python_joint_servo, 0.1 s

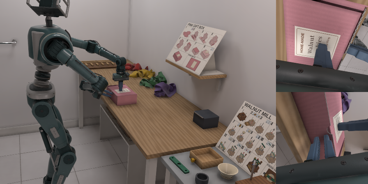R joints 50 17 -110 103 -20 -89 18, 428 -3 854, 90 7 -42, 42 2 91, 12. L joints 74 9 -93 69 76 -79 -25, 508 5 886, 2 -1 -100, -100 -5 -2, 0. Torso joints 461. Base. Camera -95 -1883 1586, 34 88 -34, 94 -35 6
right.servo_j([0.880, 0.290, -1.912, 1.805, -0.358, -1.549, 0.312])
right.gripper.move(0.012)
left.servo_j([1.294, 0.152, -1.616, 1.203, 1.326, -1.378, -0.439])
left.gripper.move(0.000)
torso.move(0.461)
base.move(0.000, 0.000, 0.000)

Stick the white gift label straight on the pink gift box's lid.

right.servo_j([0.883, 0.290, -1.909, 1.800, -0.356, -1.544, 0.311])
left.servo_j([1.277, 0.173, -1.620, 1.271, 1.327, -1.388, -0.393])
